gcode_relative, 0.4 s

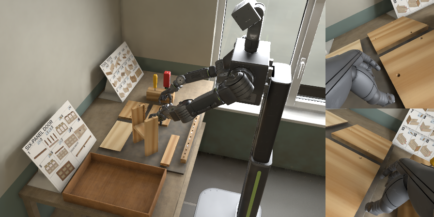R 547 -305 861, -1 34 -94, 100 2 0, 38, tips 12 5 104, 13 74 105, 5 37 62, -9 34 56, -18 33 51. L 544 -83 862, 0 -34 -94, -100 -2 0, 37, tips 13 -5 104, 13 -73 105, 5 -36 63, -9 -34 56, -18 -33 50. Base. Camera 62 1453 2134, 22 -78 -58, -96 -28 2

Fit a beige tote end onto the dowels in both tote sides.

T1 G91 G1 X-0.1 Y13.6 Z-12.1 A0.2 B0.2 C-0.4 S37.7
T2 G91 G1 X1.0 Y-12.6 Z-13.6 A0.0 B0.0 C0.0 S37.2
